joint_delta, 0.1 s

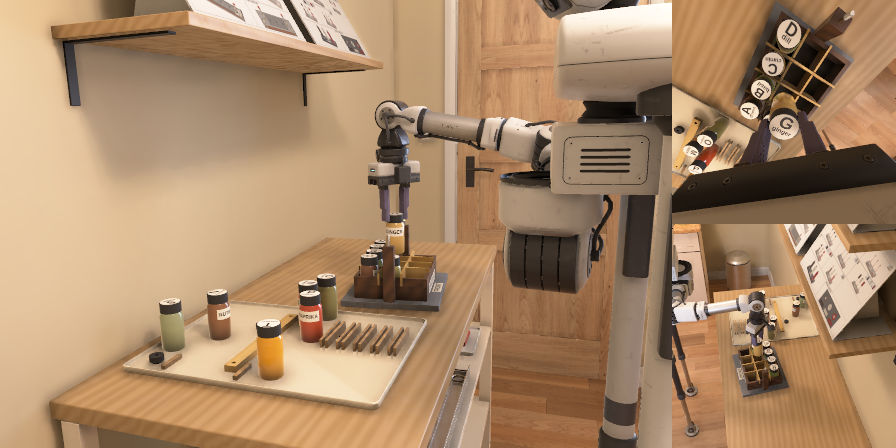R joints 99 107 -79 87 -73 101 -146, 566 -424 191, 0 1 -100, -67 -75 0, 38. Torso joints 624. Base. Camera 249 817 422, 34 -92 -19, -94 -34 -4

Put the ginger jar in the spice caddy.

R505482487518484482505490 B500500500
